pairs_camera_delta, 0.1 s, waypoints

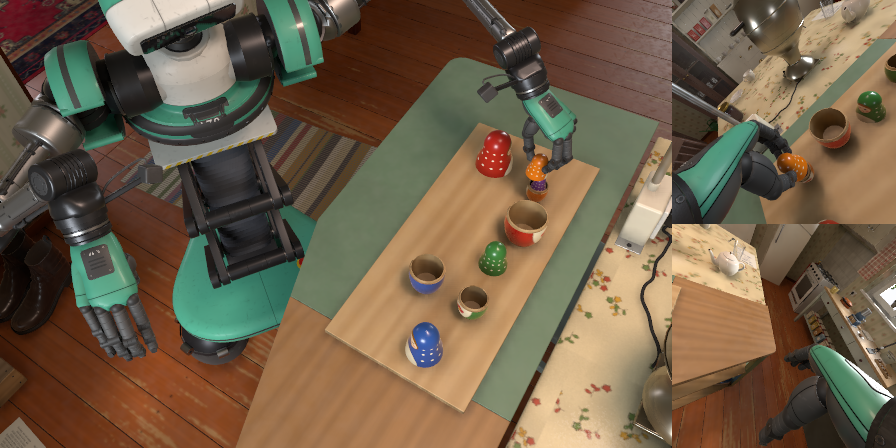R -279 125 855, 7 60 80, 35 73 -58, 96, tips 15 -12 123, 21 106 124, 4 106 125, -13 107 122, -28 104 102. L 390 -123 1146, 7 62 78, -68 -55 49, 22, tips 16 -29 124, 23 -67 125, 6 -65 125, -10 -42 56, -22 -42 51. Camera 1774, -7 -60 -80

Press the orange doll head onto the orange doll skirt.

L: position x=+10 y=+5 z=+7 rotation rx=+1.2 ry=+0.4 rz=-0.2 grip=-14 thumb thumb_x=+2 thumb_y=-21 thumb_z=-7 index index_x=-2 index_y=+12 index_z=-3 middle middle_x=+0 middle_y=+11 middle_z=-4 ring ring_x=+0 ring_y=+1 ring_z=+1 little little_x=+0 little_y=+0 little_z=+0
